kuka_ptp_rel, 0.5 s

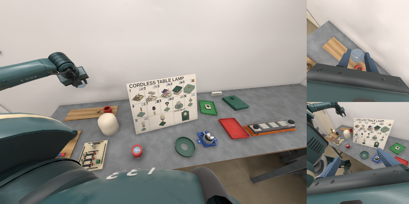R joints -23 69 59 134 -45 76 -34, 288 -244 396, 28 84 -47, 96 -29 6, 110. L joints 68 99 -69 106 -123 70 78, 400 624 241, 37 51 -78, 87 -48 10, 41. Torso joints 381. Base. Head 24 42. Camera 106 34 556, 68 30 -67, 41 -91 0

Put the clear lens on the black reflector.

L: PTP_REL {A1 6.16, A2 -10.28, A3 12.44, A4 7.88, A5 5.28, A6 14.72, A7 -10.26}
L: GRIP(37.1)
